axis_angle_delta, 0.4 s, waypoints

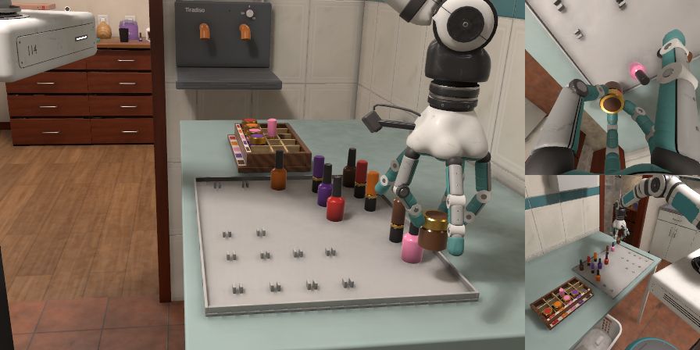R 750 -133 102, 0 0 -100, 95 32 0, 32, tips 0 -24 146, 101 -33 139, 14 19 146, -14 20 147, -100 -33 139. Base. Camera 569 -847 394, -7 94 -33, 100 9 3

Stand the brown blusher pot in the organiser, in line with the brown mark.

position: -3.7 6.1 5.0; rotation: 0.11 0.99 0.04 0.2; gripper: 1.7; thumb: 0.0 1.1 -0.5; index: -0.2 0.1 0.1; middle: -0.5 -0.7 -0.4; ring: 0.6 -0.8 -0.5; little: 1.1 0.3 0.6
base: 0.0 0.0 0.0
